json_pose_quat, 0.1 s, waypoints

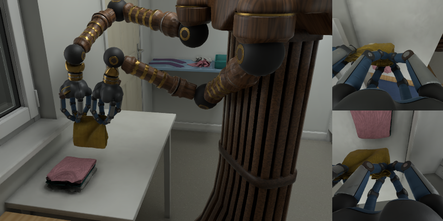R 600 -312 1007, 9 -6 -99, 26 -96 8, 4, tips 0 -15 179, 12 -1 175, 0 9 176, -14 4 178. L 488 -248 1007, 21 -12 -97, -95 -28 -17, 8, tips 0 13 176, 14 3 177, -2 -14 178, -12 1 177. Base. Camera 573 926 1521, -28 -88 -38, -95 30 -1
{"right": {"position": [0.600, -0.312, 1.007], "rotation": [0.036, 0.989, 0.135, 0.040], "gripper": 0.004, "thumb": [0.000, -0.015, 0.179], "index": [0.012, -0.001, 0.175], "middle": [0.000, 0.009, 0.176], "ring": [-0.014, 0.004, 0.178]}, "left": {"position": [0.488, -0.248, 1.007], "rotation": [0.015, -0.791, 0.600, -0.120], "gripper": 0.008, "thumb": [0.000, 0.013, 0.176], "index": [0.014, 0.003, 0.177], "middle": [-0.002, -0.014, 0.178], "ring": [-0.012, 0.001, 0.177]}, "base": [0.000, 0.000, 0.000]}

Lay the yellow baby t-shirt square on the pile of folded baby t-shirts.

{"right": {"position": [0.611, -0.298, 1.006], "rotation": [0.053, 0.989, 0.137, 0.028], "gripper": 0.000, "thumb": [0.000, 0.000, 0.170], "index": [0.000, 0.000, 0.168], "middle": [0.000, -0.005, 0.167], "ring": [0.005, 0.000, 0.166]}, "left": {"position": [0.499, -0.235, 1.006], "rotation": [-0.010, -0.793, 0.597, -0.125], "gripper": 0.000, "thumb": [0.000, 0.004, 0.171], "index": [-0.002, 0.000, 0.167], "middle": [0.000, 0.005, 0.166], "ring": [0.005, 0.000, 0.167]}}
